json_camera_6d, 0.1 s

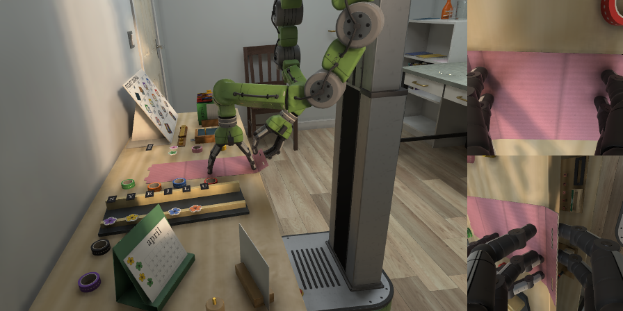R 93 -14 1201, -59 76 28, 81 51 29, 20, tips 18 -17 147, 18 19 147, -18 19 147, -18 -17 146. L -8 37 1142, 7 91 40, -99 10 -5, 126, tips 19 73 147, 18 -75 146, -18 -75 147, -18 73 147. Base. Camera 503, -7 -91 -40
{"right": {"position": [0.093, -0.014, 1.201], "rotation": [-0.076, -0.400, 0.913, 0.806, 0.515, 0.293], "gripper": 0.020, "thumb": [0.018, -0.017, 0.147], "index": [0.018, 0.019, 0.147], "middle": [-0.018, 0.019, 0.147], "ring": [-0.018, -0.017, 0.146]}, "left": {"position": [-0.008, 0.037, 1.142], "rotation": [0.080, 0.399, -0.913, -0.994, 0.095, -0.045], "gripper": 0.126, "thumb": [0.019, 0.073, 0.147], "index": [0.018, -0.075, 0.146], "middle": [-0.018, -0.075, 0.147], "ring": [-0.018, 0.073, 0.147]}, "base": [0.000, 0.000, 0.000]}

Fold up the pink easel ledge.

{"right": {"position": [0.086, -0.023, 1.197], "rotation": [-0.076, -0.401, 0.913, 0.805, 0.516, 0.293], "gripper": 0.018, "thumb": [0.018, -0.017, 0.147], "index": [0.018, 0.017, 0.147], "middle": [-0.018, 0.017, 0.147], "ring": [-0.018, -0.017, 0.147]}, "left": {"position": [-0.005, 0.041, 1.144], "rotation": [0.080, 0.399, -0.913, -0.995, 0.092, -0.047], "gripper": 0.126, "thumb": [0.018, 0.073, 0.147], "index": [0.018, -0.073, 0.147], "middle": [-0.018, -0.073, 0.147], "ring": [-0.018, 0.073, 0.147]}, "base": [0.000, 0.000, 0.000]}
